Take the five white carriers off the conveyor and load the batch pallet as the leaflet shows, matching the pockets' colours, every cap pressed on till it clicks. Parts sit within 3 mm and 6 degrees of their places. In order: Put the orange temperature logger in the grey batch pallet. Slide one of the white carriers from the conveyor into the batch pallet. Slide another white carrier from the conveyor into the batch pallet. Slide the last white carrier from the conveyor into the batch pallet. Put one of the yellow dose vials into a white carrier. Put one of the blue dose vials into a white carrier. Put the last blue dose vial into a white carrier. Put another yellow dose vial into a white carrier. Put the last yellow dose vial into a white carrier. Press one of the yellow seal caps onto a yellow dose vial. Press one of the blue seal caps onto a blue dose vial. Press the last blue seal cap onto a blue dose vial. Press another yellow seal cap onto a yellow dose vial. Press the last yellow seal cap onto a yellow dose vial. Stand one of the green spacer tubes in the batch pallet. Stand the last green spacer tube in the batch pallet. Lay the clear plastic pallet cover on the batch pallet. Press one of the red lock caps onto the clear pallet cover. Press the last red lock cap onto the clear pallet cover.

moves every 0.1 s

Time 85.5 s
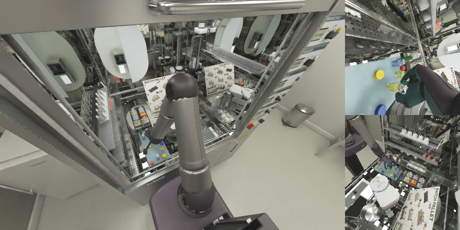C545 R465680368525590536418500557015t515526624i516568625m507544574r490540566l478539559e507550325

Ri500497500
Ri500497500
Rt500502500i500499500
Rt500508499i500496499m500500499r500500499l501500499
Rt500504500i500497500m500500501r500500501l501500500
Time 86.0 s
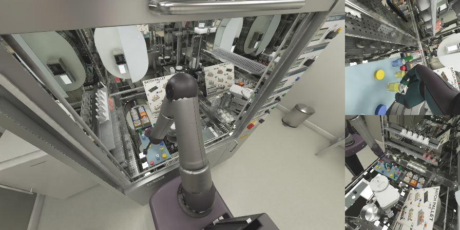C545 R465680368525590536418500557013t515526624i516565625m507544573r490540566l478539559e507550326

Rt500503501
Rt500502501i500498501r500500501l500500501
Rt500503500i500497500
Rt500505500i500498500
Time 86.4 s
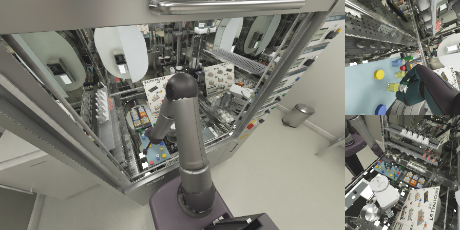C545 R465680368525590536418500557009t515529625i516563626m507544574r490540566l479539559e507550326

Rt500503499i500497499
Rt500507498i501493498m500500498r500500498l500500499
Rt501510497i502489497m500500497r500500497l501500497
Rt501512497i502488497m500500497
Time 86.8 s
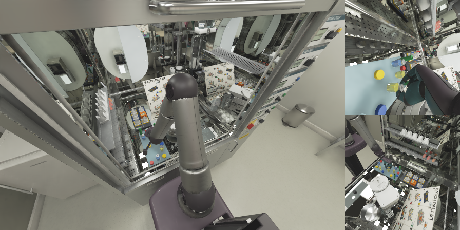C545 R465680368525590536418500557007t515531624i516561625m507544573r490540565l479539558e507550326

Rm500500497r500500497l501501497
R501496500i501489496m500500497r500500497l501500497
R501489500m500500497r500500497
R501476500m500500497r500500497l500500498
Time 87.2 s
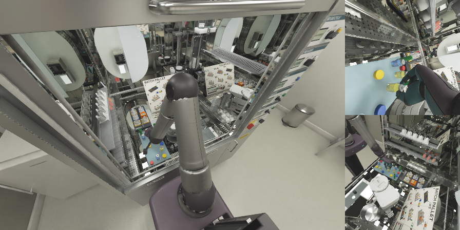C545 R465680368525590536418500557007t515531624i515561625m507544570r491540562l479539555e507549325

R502460499
R500446503500498500500m500500497r500500497l500501498
R495438508500495500500
R487442519500490500500m500500497r499501498l500501498
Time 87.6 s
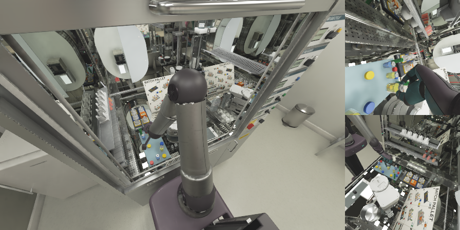C545 R465665369525590537417500556007t515531624i515561625m507544566r491540558l479540553e510540310

R478455530500484501500
R471470541500481500500m500501498l500501499
R466483549500480500500m500501498r500501499l500501499
R461490554500484500500
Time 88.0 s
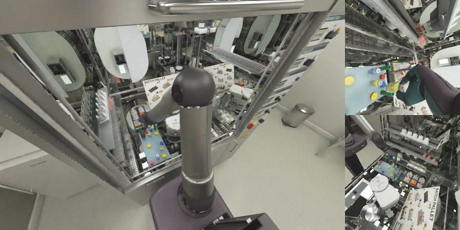C545 R458654379519590540409500542007t515531624i516561625m507545564r490541557l479541551e512539309

R459494556500489500500
R457495557500494501500r500502499
R457495557500498501500
R457495557500501501500
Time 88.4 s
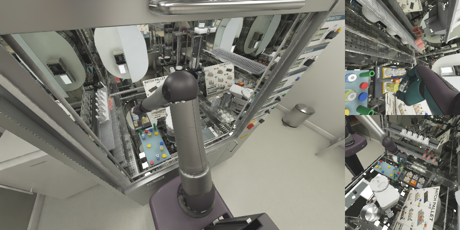C545 R443652398514590541405500531007t515531624i515561625m507545563r490543556l478541551e504546319

R456495557501503500500e444532517
R456495556501504500500e442537515
R455495556501505500500e444543516
R455495557501505500500e449551519
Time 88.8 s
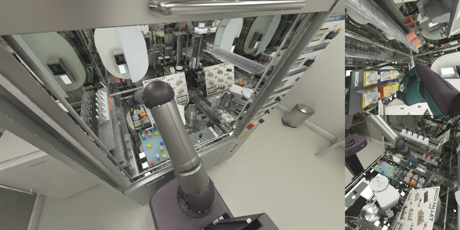C545 R429651417515590540406501535007t515531624i516561625m507545563r490543556l478541551e487557324

R456496557501505500500e454559522
R457501554501505501500
R460510550501504501500
R467522541501504501500
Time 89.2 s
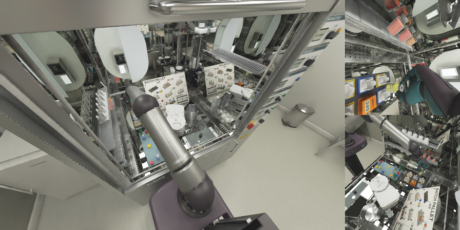C545 R416651435518590539408501540007t515531624i516561625m507545563r490543556l478541551e474577332

R476534530
R485538519
R493535510
R498525505
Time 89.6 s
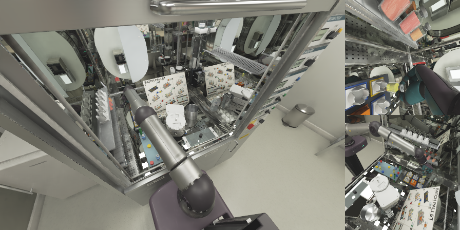C545 R409662442518590539409500542007t515531624i516561625m507545563r490543556l478541551e470596338

hold
R502505500501500500500
R502501499
hold
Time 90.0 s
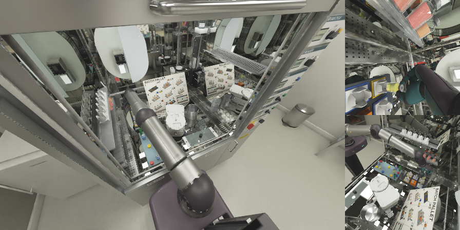C545 R409666443518590540409500542007t515531624i516561625m507545563r490543556l478541551e470599339

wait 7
R502498499
hold
hold
R501499499499500500500
R500500499
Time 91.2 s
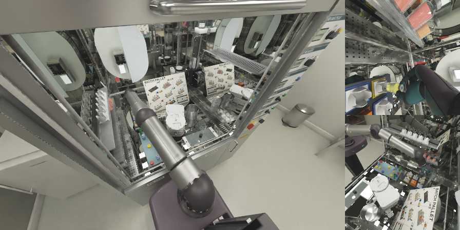C545 R409666443519590539409500542007t515531624i516561625m507545563r490543556l478541551e470599339

R500502499499500499500
R501504499
R501505499
R502506499
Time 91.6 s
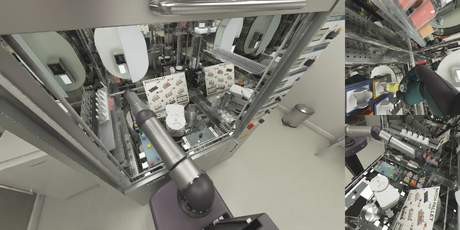C545 R408667443519590539409501542007t515531624i516561625m507545563r490543556l478541551e470601339

R502506499
R502506499
R502505499
hold
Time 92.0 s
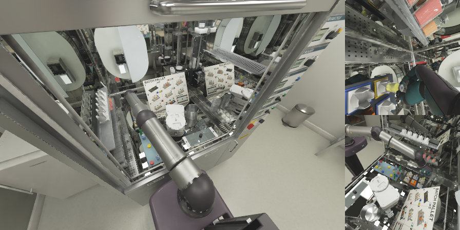C545 R408670443519590539409502542007t515531624i516561625m507545563r490543556l478541551e469602340

hold
hold
hold
R501505499
R501511499
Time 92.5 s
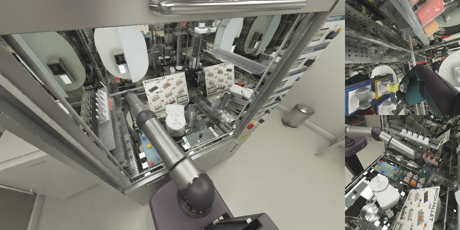C545 R408670443519590539409501542007t515531624i516561625m507545563r490543556l478541551e469603340

R502515499
R502514499
R502509499
R502506499
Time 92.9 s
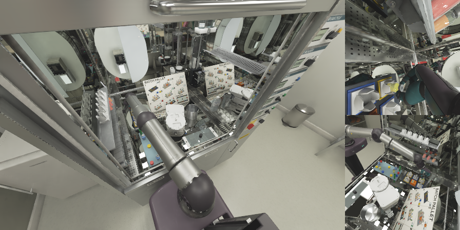C545 R408675443519590539409502542007t515531624i516561625m507545563r490543556l478541551e469605340

hold
R501501499
hold
hold
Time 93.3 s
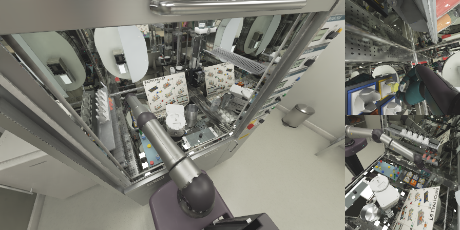C545 R408676443519590539409501542007t515531624i516561625m507545563r490543556l478541551e469606340

hold
Rt500509498i501492498
R502498499t500503499i500497499
Rt500499500i500501500
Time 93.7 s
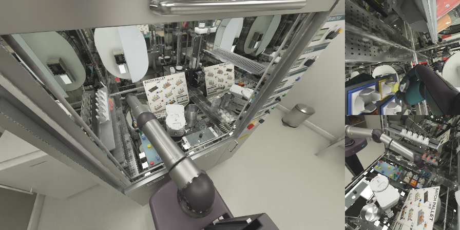C545 R408676443519590539409502542008t515530624i515561625m507545563r490543556l478541551e469606340

R502496499t500497500i500503500
R502491498t500495500i500505500
R503484496t500489500i500512500m500499505r500498504l500500503
R508475487t500491500m500499504r500499504l500499503
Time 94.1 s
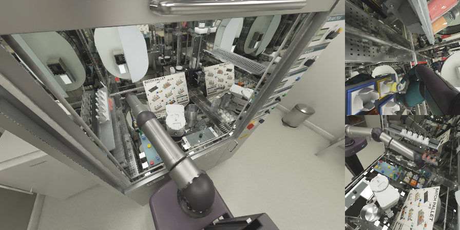C545 R409673443519590539409501542020t515522625i515570625m507544565r490542558l478541552e469604340

R514468475t500495500i500507500m499500506r500498507l501498506
R522469460m499500506l500499503
R528476448500500501500m499500506r500500504
R531486439m500499505r500500502l500500502
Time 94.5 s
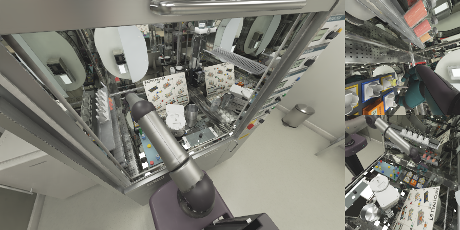C545 R415664431518590539409500542025t515519625i515574625m506544572r490541564l478540556e471582333

R534493436m500500502r500500502
R534496434m500500501
R534497435r500500502l500500502
R535497435r500500501
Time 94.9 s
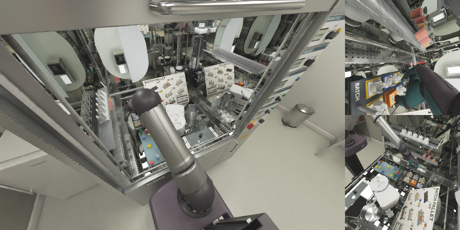C545 R424663411518590540409500542025t515519625i515575625m506544574r490541566l478540559e478563324

R535498435
R535498435l501499501
R535498436500500500500
R534500437
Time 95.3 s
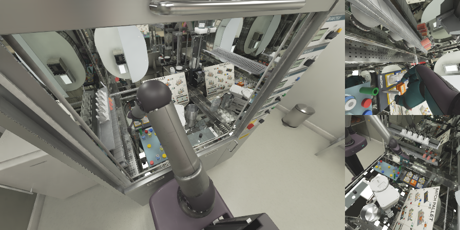C545 R434662394518590540409500542025t515519625i515575625m506544574r490541566l479539560e487550315

R533504438e525477479
R529514445e519486489
R525524455e512496502
R517527470e504504511
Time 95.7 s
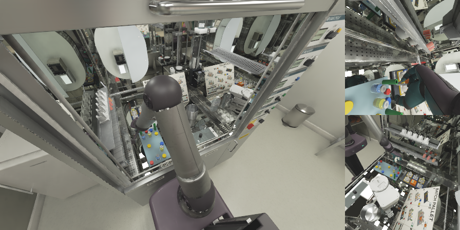C545 R443667375518590540409500542025t515519625i515575625m506544574r490540566l479539560e494545311

R510525483e499508514
R505516492e498507511
Re499505507
hold
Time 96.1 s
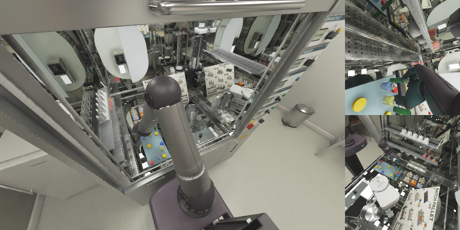C545 R445672372518590540409500542025t515519625i515575625m506544574r490540566l479539560e494547314

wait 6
R501500500
hold
hold
hold
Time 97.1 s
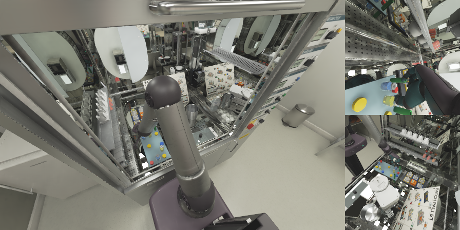C545 R445672372518590540409500542025t515519625i515575625m506544574r490540566l479539560e494547315

R499508500t500506500i499495500
R498517501500501500500
R498522501i500495500
R499521500t500505500i500495500
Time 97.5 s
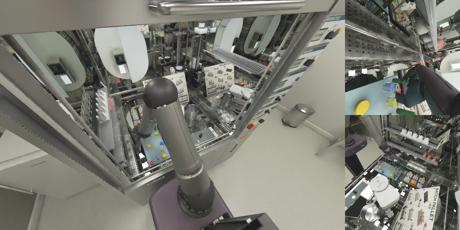C545 R444676372519590539409500542017t515525625i515570625m506544574r490540566l479539560e492550318

R501515499t500504500i500495500
R501509499t500505500i500495500
Rt500505500i500494500
Rt500505500i500494500
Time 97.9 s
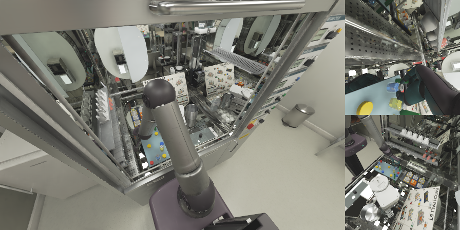C545 R444680372519590539410500543009t515530625i515564626m506544574r490540566l479539560e490552320

Rt500505500i501494500
Rt500503499i500497499
Rt501508497i501493497m500500499r500500498l500501498
Rt501512496i501489496m500500497r500500497l500500497
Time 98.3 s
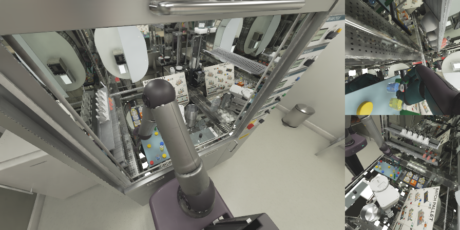C545 R444680372519590539410500543007t515531624i515562625m506544573r490540565l479539559e490552320

R502498500l501500497
R502491499i502489497m500500497r500500497l501500497
R502482499m500500497r500500497
R502464500t502512497m500500497l500500498
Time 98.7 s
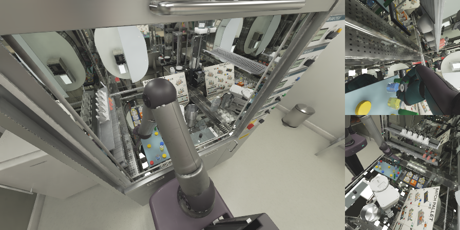C545 R444679372519590539410500543007t515531624i516562625m506544570r490540562l479539556e491551319

R502449503m500500497r500500497l500500498
R500439513
R497439526500501500500m500500497r500500497l500501498
R491450544500503500500
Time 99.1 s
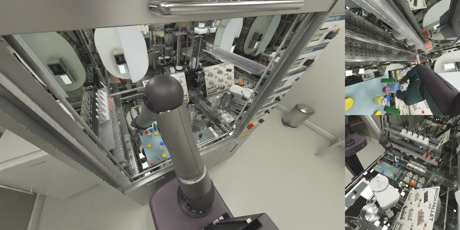C545 R443660377519590539410500543006t515532624i516562625m506544566r491540558l479540553e494543308

R486464558500504500500
R484478567500504500500m500500497r499501499l500501499
R483487571500504500500
R483491573501504500500
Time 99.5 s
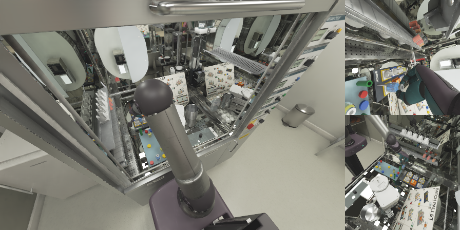C545 R439653395521590538412501547006t515532624i516562625m506544563r490541557l479541552e488546309

R483493574501505500500m500501499r500501499l500501499e467537530
R482494574501505501500e467542531
R482494574501505501500e469547533
R482494574501505501500r500501499
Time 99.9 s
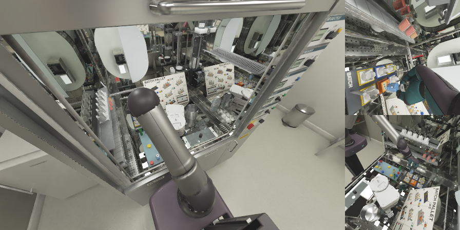C545 R432651421523590537415500552007t515532624i516562625m506545562r490542556l478542551e478558318

R482496573501504500500
R483503570501504500500
R485513564501504500500
R488527550
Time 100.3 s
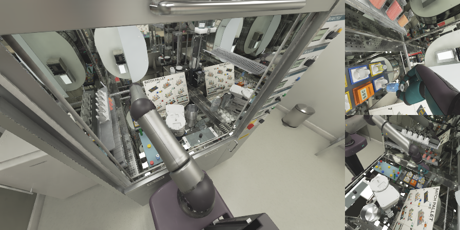C545 R427653443525590536417501556007t515532624i516562625m506545562r490542556l478542551e471578331

R492537536501502501500
R496538521
R499532511501501501500
R501521504
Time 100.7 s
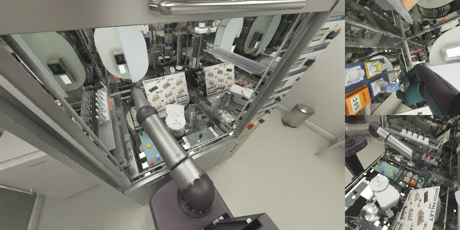C545 R425664450525590536418500557007t515532624i516562625m506545562r490542556l478542551e471595339

hold
R501503500
hold
hold
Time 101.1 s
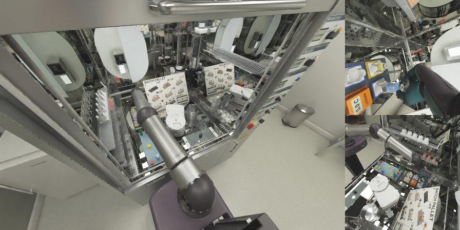C545 R425666451525590536418500557007t515532624i516562625m506545562r490542556l478542551e471597340

hold
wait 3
R502500498500500502500
R502501497
R502502497500500502500
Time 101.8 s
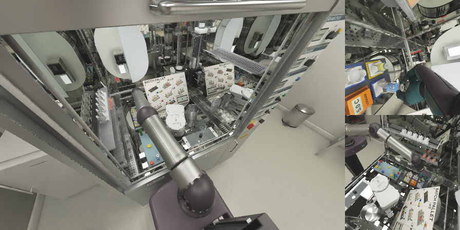C545 R425666450524590536418499557007t515532624i516562625m506545562r490542556l478542551e471597340

R502504498
R501505499500500501500
R501507499
R501507499
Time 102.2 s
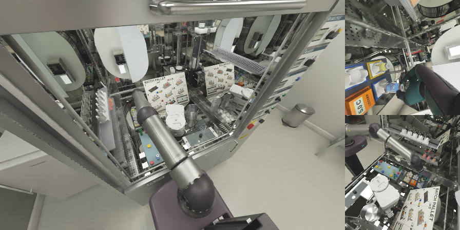C545 R425668450523590536418498557007t515532624i516562625m506545562r490542556l478542551e472597340

R502507499
hold
hold
hold
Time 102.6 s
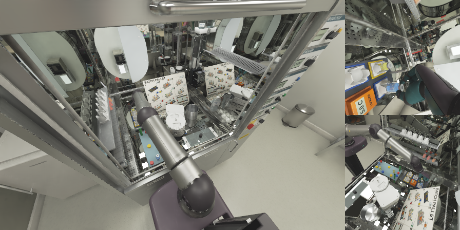C545 R425670450523590536418498557007t515532624i516562625m506545562r490542556l478542551e472598340

hold
R501505499
R501511499
R501515500
R501514500
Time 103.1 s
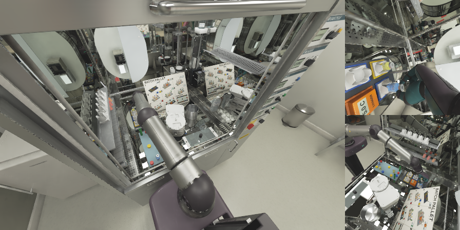C545 R425673450523590536418498557007t515532624i516562625m506545562r490542556l478542551e471599341

R502510499
R502507499
hold
hold
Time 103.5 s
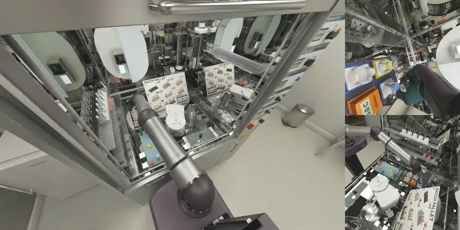C545 R425676450523590536418498557007t515532624i516562625m506545562r490542556l478542551e471601341

hold
Rt502509498i501492498
Rt501503499i500497499
R501498499t500499500i500501500
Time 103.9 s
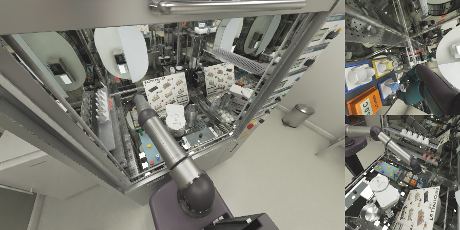C545 R425676450523590536418498557008t515531625i516562626m506545562r490542556l478542551e471601341

R501497499t500497500i500503500
R502491498t500495500i500505500
R503484496t500488500i500512500m500499505r500500503l501498502
R508474486499498501500t500490500i500509500m500499506r500499504l500499503
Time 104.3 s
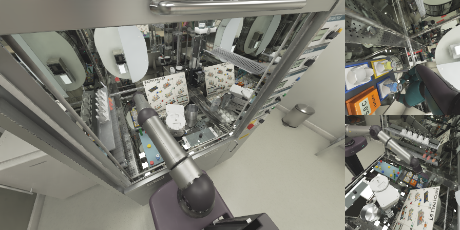C545 R425673450523590536418498557020t515523625i516571626m506544565r490542557l479541552e471600340

R514468473498497501500t500494500m500500506r500498507l501498506
R521470457497495501500m500500506r500500504l500499505
R526478444497493501500i499500500m500500505r500500504l500500502e523426477
R529487436496492501500m500499504r500500502l500500502
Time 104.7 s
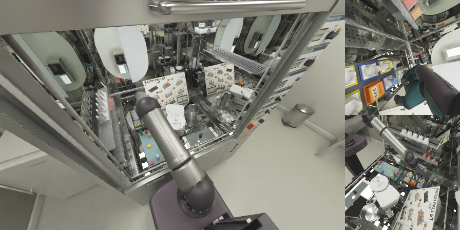C545 R431665437520592535415498553025t515519625i515574626m506544572r490541563l478540557e475580335

R531493432495491501500r500500502
R531496431495491501500r500500502l501499502
R531497431495491501500m500500501
R530497431495491501500r500499501l500500501
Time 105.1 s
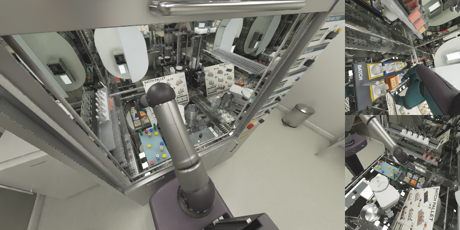C545 R440664416516593533411499545025t515519625i515574626m506543574r490541566l479539559e490561330

R531497431495491501500
R531497432495491501500
R531497432495491501500
R531498433495491501500
